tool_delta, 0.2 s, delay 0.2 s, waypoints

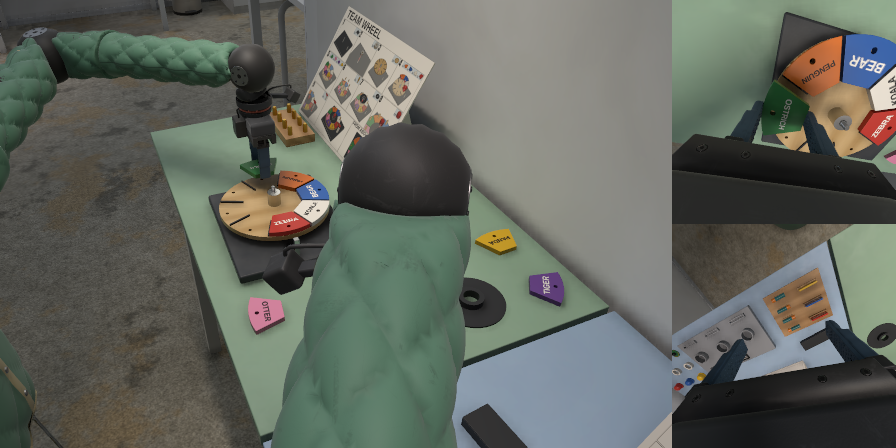R 43 419 316, 0 100 0, -15 0 99, 110. L -161 621 1033, 0 100 0, 37 0 -93, 56. Base. Camera 706, 0 60 80, 100 1 0

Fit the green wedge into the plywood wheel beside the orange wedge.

R500499500500500499500 L500502499499500499490 B500499500
